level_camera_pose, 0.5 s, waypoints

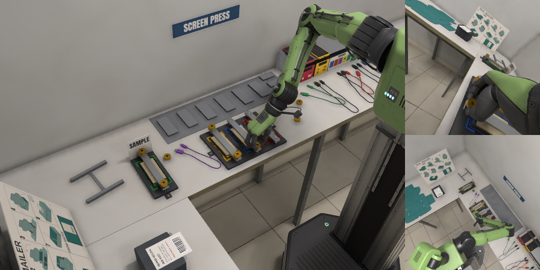R 200 1077 1043, -1 100 -1, -87 -1 -49, 17, tips 14 30 124, 24 59 124, 5 64 125, -10 42 56. Base. Camera 1128, 0 70 71, 100 1 0
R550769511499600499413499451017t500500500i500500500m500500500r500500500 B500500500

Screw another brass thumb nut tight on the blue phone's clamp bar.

R550769511501600500400501495001t508534484i497488495m501482491r500501500
